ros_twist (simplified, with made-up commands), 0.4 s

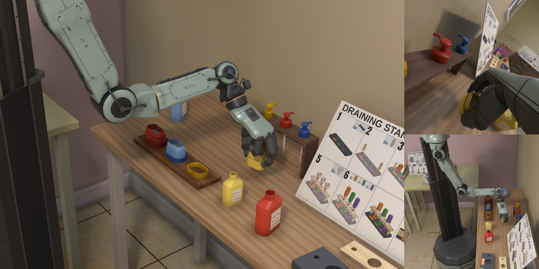R 470 392 68, 1 1 -100, 96 -29 0, 51, tips 20 20 149, 31 89 150, 8 90 150, -13 50 71. Base. Camera 962 -1043 983, -37 79 -49, 90 43 2

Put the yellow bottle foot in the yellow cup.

twist: {linear: {x: -0.192, y: -0.106, z: 0.037}, angular: {x: -0.01, y: 0.00, z: -0.24}}
gripper: {position: 0.036}
thumb: {thumb_x: 0.000, thumb_y: 0.000, thumb_z: 0.000}
index: {index_x: 0.000, index_y: 0.000, index_z: 0.000}
middle: {middle_x: 0.000, middle_y: 0.000, middle_z: 0.000}
ring: {ring_x: 0.000, ring_y: 0.004, ring_z: -0.007}
cmd_vel: {linear: {x: 0.000, y: 0.000}, angular: {z: 0.000}}
